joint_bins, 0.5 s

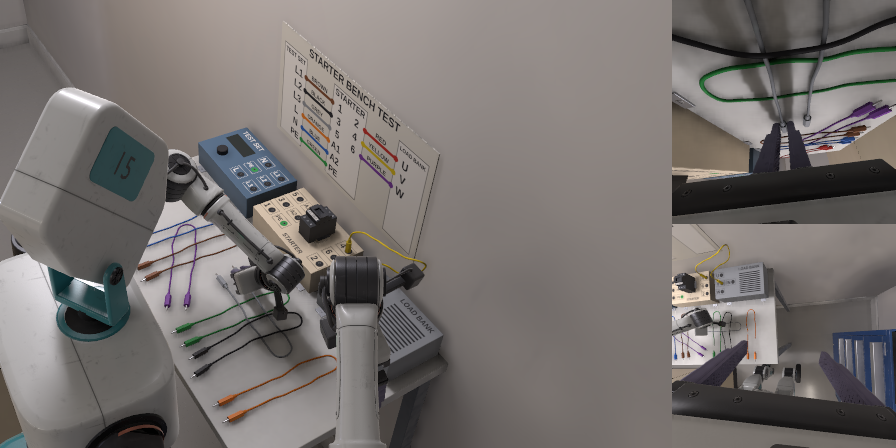R joints 134 54 -87 106 -58 103 -112, 385 -217 404, 22 17 -96, -13 -97 -20, 128. L joints 86 28 -115 88 67 -106 -24, 467 336 23, -3 73 -68, -100 -5 -1, 13. Torso joints 391. Base. Camera -58 -731 1309, 43 59 -68, 85 -51 10

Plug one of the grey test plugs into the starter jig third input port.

128 128 128 128 128 128 128 255 161 157 144 108 171 144 101 1 128 128 128 128
